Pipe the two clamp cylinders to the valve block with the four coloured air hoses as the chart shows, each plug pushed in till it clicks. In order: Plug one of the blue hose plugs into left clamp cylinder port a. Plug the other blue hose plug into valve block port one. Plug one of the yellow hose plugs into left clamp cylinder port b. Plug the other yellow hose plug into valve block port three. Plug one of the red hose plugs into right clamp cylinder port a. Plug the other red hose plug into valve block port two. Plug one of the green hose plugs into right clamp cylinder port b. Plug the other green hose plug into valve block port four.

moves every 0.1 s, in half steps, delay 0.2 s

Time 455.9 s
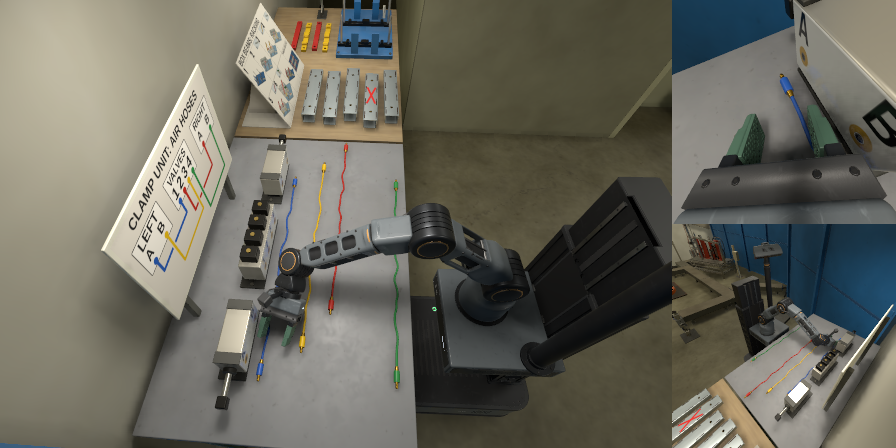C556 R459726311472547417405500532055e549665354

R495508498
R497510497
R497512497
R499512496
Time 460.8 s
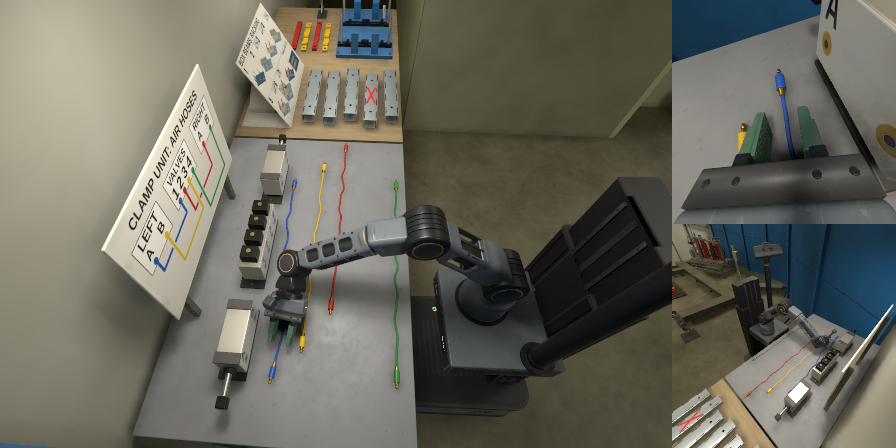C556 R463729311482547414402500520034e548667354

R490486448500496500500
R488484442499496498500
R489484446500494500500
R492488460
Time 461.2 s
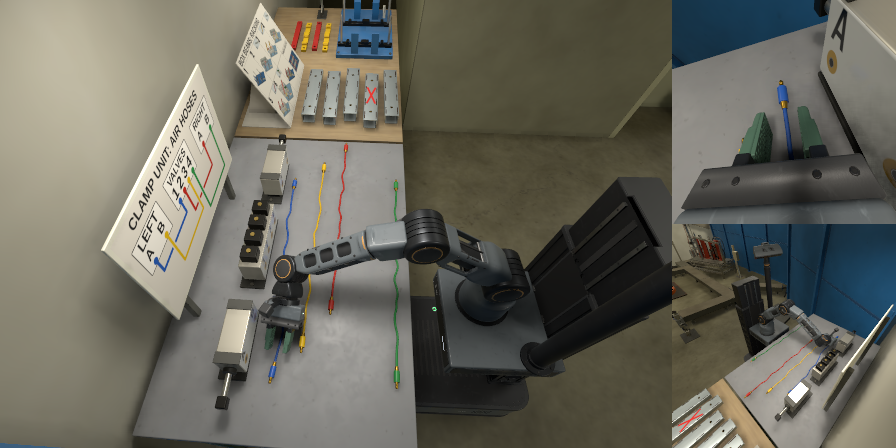C556 R461727305484547413402500518034e547668352

R495492478
R499498492500498500500
hold
hold
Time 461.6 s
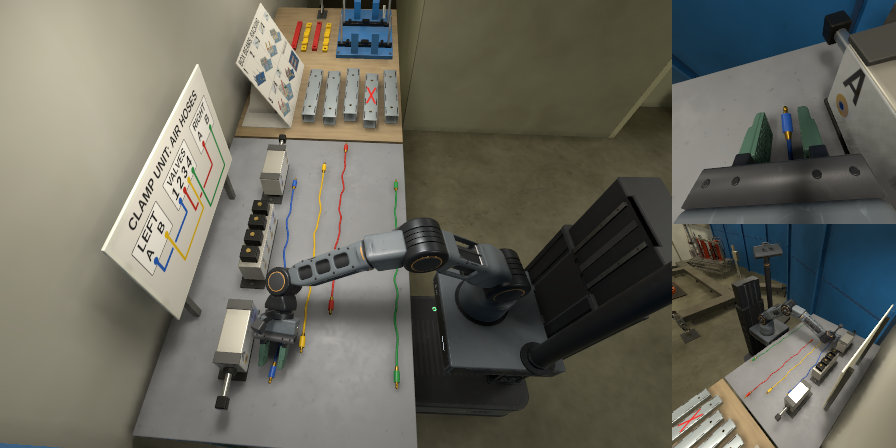C556 R460724296487547413401500515034e545670348

hold
R500504500
R499508498500500500490
R499512496
R499512496
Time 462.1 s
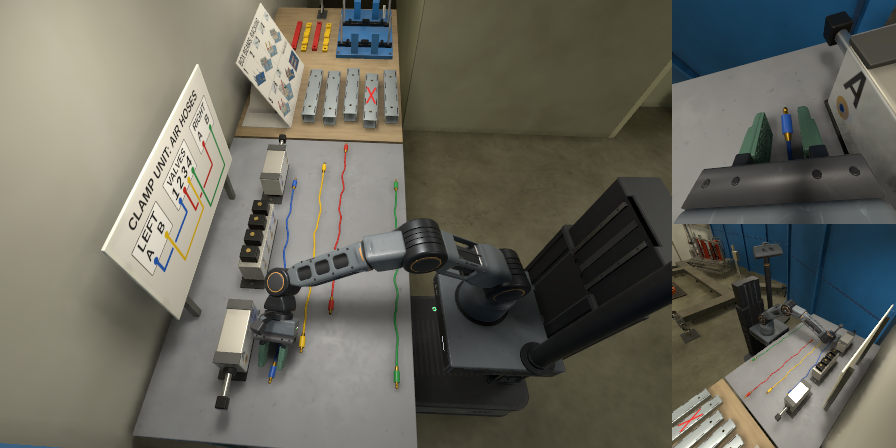C556 R460725296487547413401500514034e545670348

R501510497
R501510497
R499512496
R499512496
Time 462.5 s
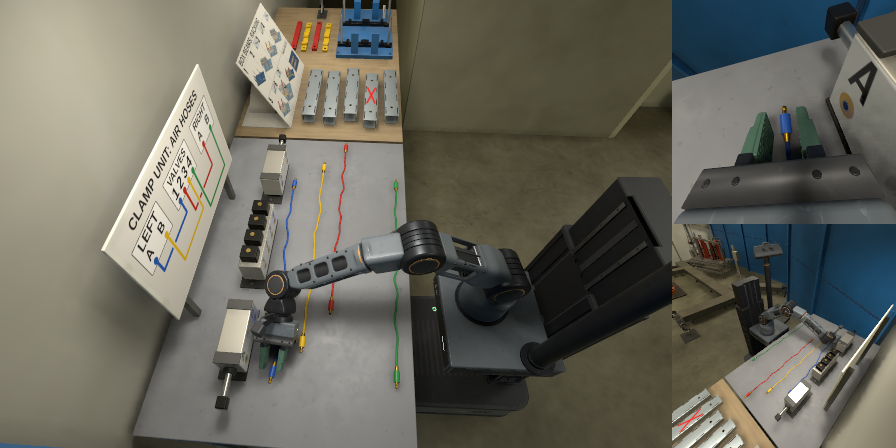C556 R460727295488547413401500514027e544671347

R499512496
R499510496
R500500500
hold
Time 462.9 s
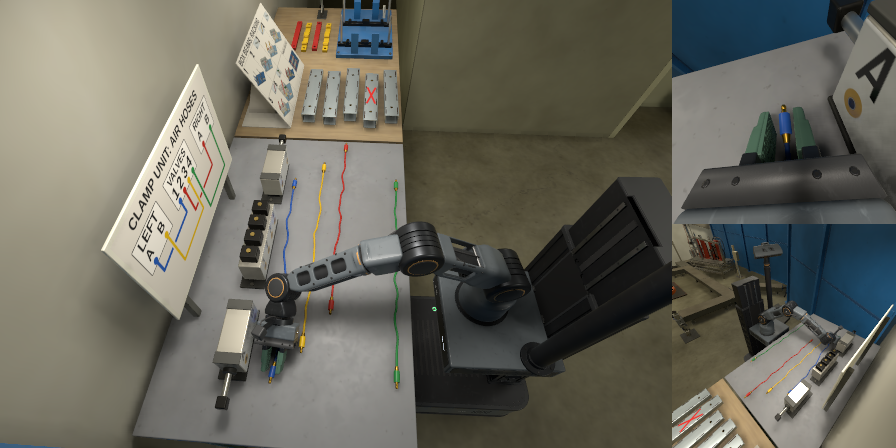C556 R460729294487547413401500514024e544672347

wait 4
R500500500500500500476
hold
hold
hold
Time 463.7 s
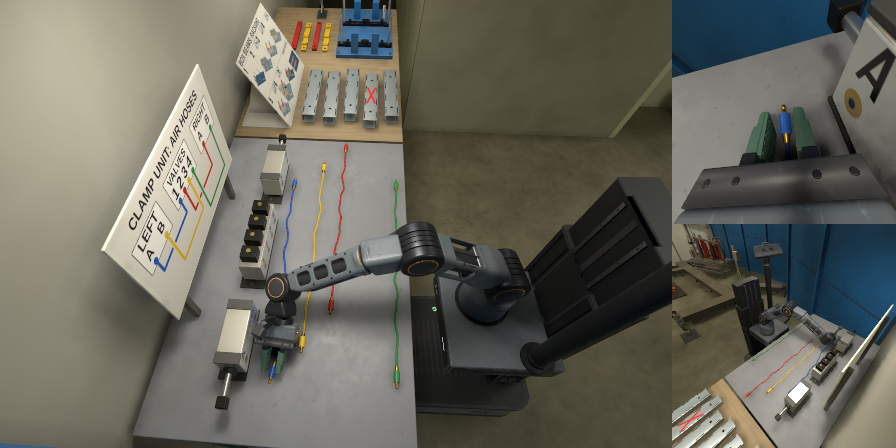C556 R460729294487547413401500514024e544672347

hold
hold
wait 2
R498492501502508499500
R498482501502516499500
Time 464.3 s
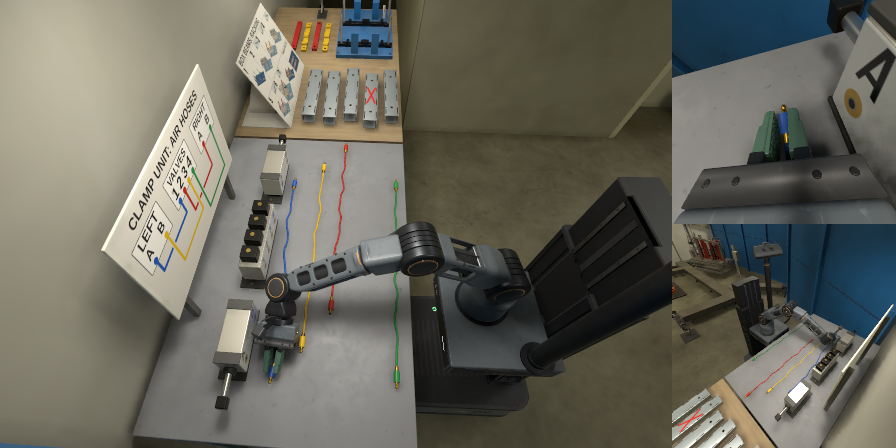C556 R460729294487547413401500514013e544672347

R498478501504526499500
R496480501507532495500
R494482502507536495500
R494484502506538498500
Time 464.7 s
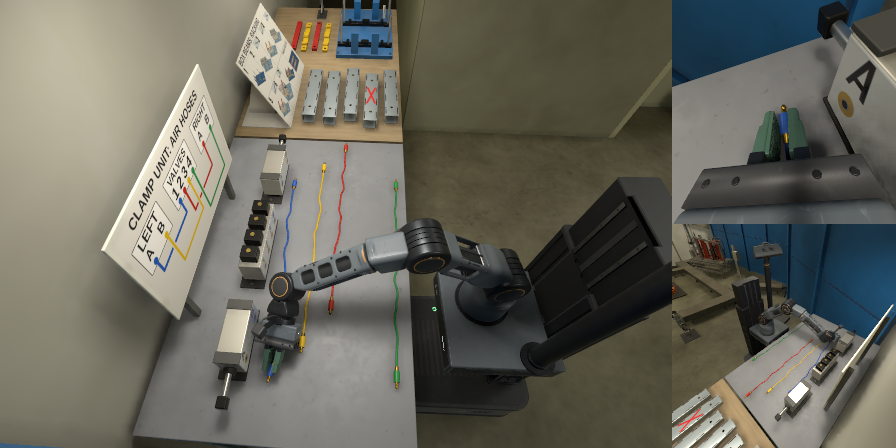C556 R459726295476549416404501528013e549666346

R495484504506538498500
R497484503506538498500
R497484503506538498500
R497486503504538499500
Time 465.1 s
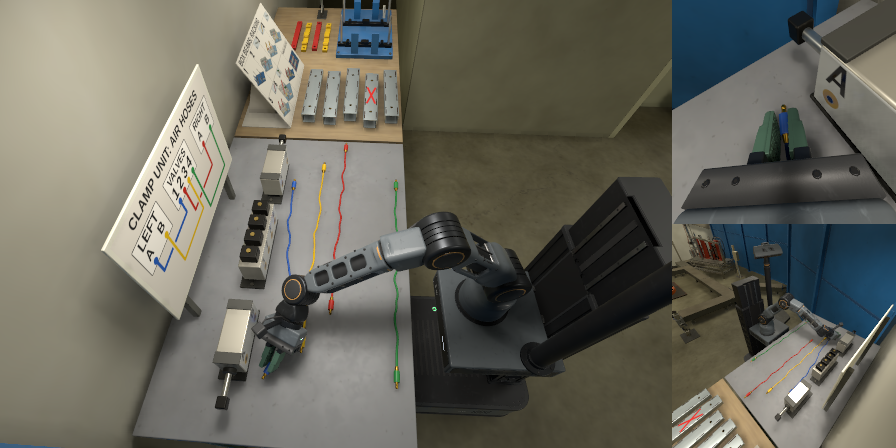C556 R458723295456553428415502553013e557658345

R499484503502536499500
R500484504503538501500
R500484504503538501500
R501484504501538502500
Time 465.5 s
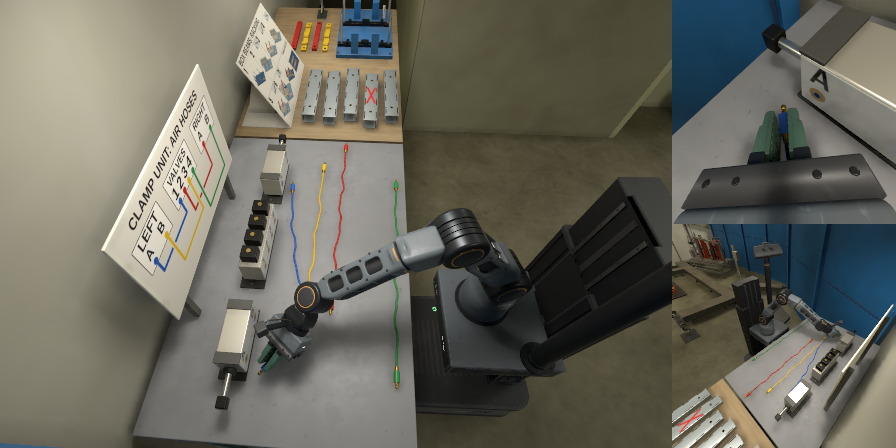C556 R457720296441555441430501571013e561655343

R503484503499538503500
R505486502499538503500
R510490503501536502500
R512494502501536504500
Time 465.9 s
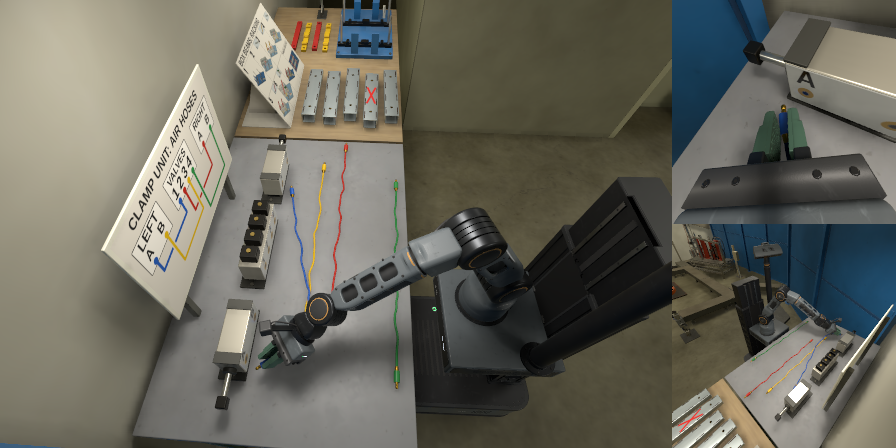C556 R458716297425554462455500589013e568651340

R513498501500538504500
R509504501500538504500
R499504503500538506500
R486504503499534507500
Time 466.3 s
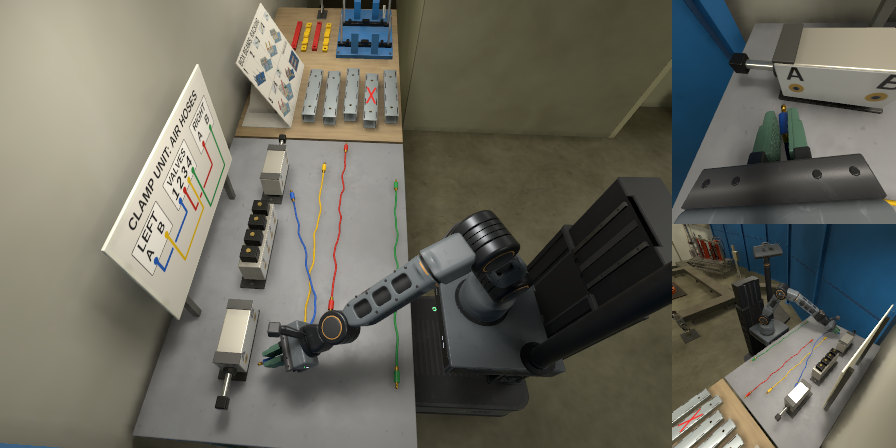C556 R460715297417552481477499597013e571650338

R478504505499528507500
R478504505498520505500
hold
hold
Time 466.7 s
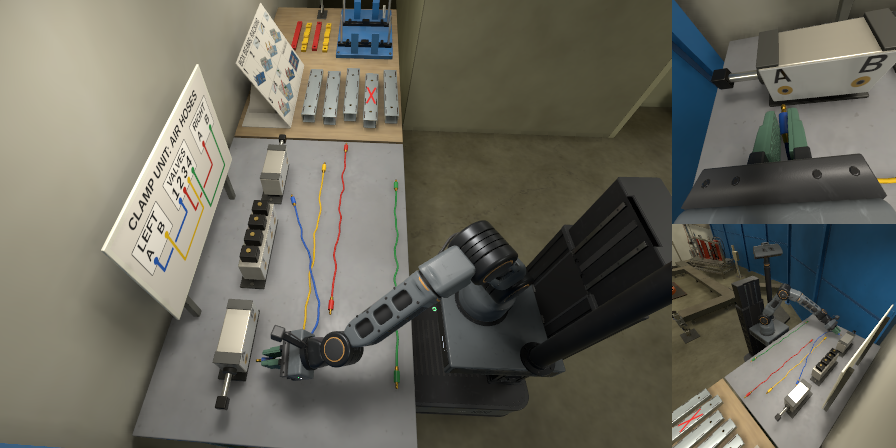C556 R457716298412548503503499600013e567653332

R500498500
hold
R498500501
R492500501
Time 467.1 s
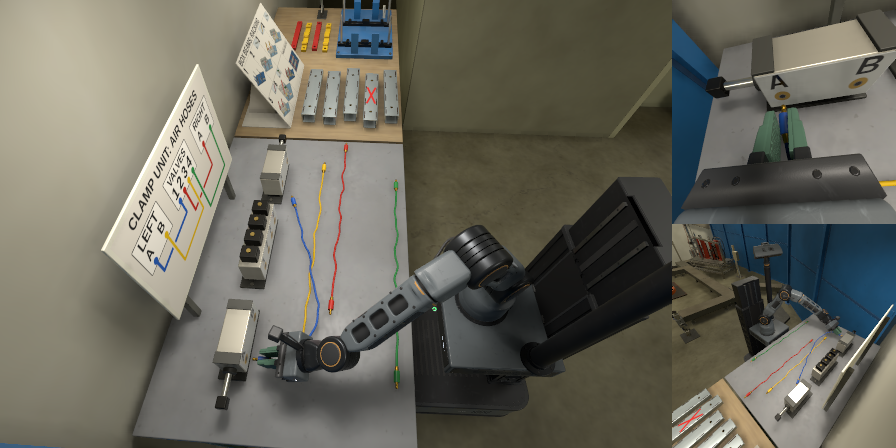C556 R456716298412547505506500600013e567654332

R484500502
R479500502
R481498501
R481498501
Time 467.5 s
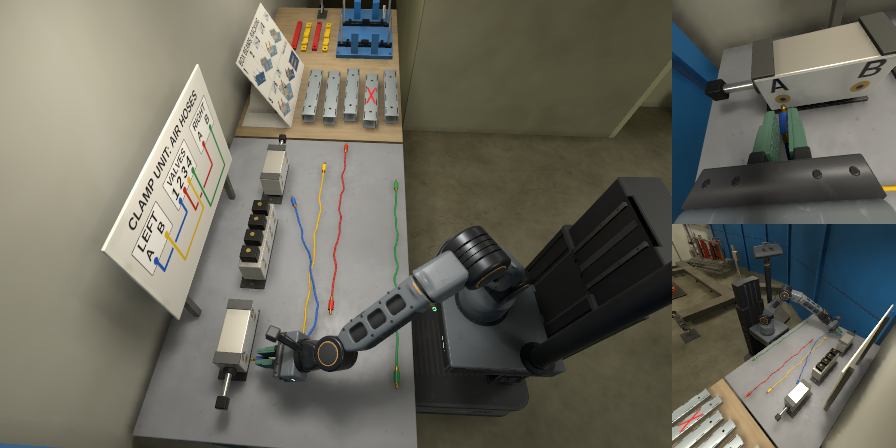C556 R455716298412547505506500600013e566654332

R482498503
R480498504
R477498503
R477498503
